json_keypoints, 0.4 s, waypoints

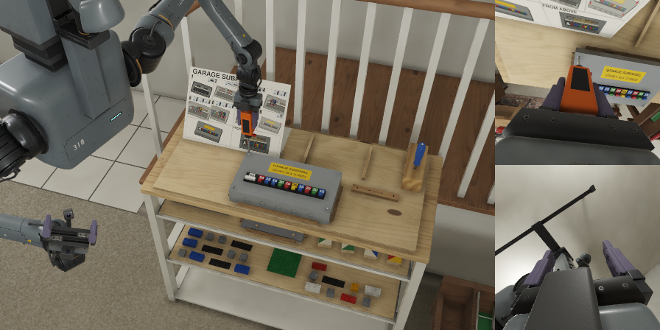R 240 -246 580, 38 0 92, 73 61 -30, 94. L 142 580 244, 4 -13 -99, 96 28 0, 46. Base. Camera 1085 -641 1625, -43 55 -72, 81 59 -3
{"right": {"points": [193.8, -246.6, 469.7, 198.4, -281.2, 597.8, 281.3, -211.1, 563.1]}, "left": {"points": [136.8, 595.4, 363.1, 173.3, 589.1, 244.3, 109.8, 570.5, 244.2]}, "base": [0.0, 0.0, 0.000]}

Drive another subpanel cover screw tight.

{"right": {"points": [193.9, -246.5, 469.6, 198.5, -281.1, 597.8, 281.4, -211.0, 563.0]}, "left": {"points": [137.7, 595.7, 357.2, 169.1, 587.5, 238.3, 114.9, 571.6, 238.5]}}
